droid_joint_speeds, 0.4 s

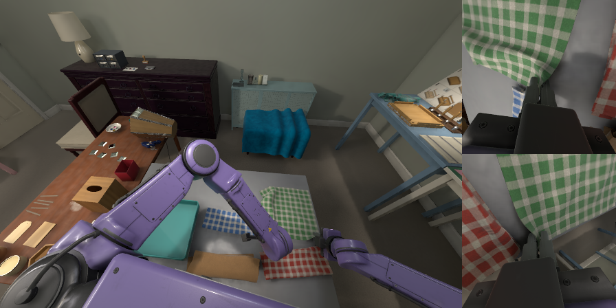R joints 65 84 69 133 -141 -57 -2, 371 -292 23, 44 3 -90, 89 8 44, 8. L joints 93 -13 51 102 -98 -80 66, 352 -78 23, 44 4 -90, -89 -8 -44, 7. Torso joints 773. Base. Camera 126 18 727, 64 15 -75, 23 -97 0

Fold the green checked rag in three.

[0.07, 0.15, 0.02, 0.15, 0.31, -0.10, -0.19, 0.79, 0.07, 0.07, 0.12, 0.12, 0.17, 0.03, -0.09, 0.79, 0.000, 0.000, 0.000, 0.000]
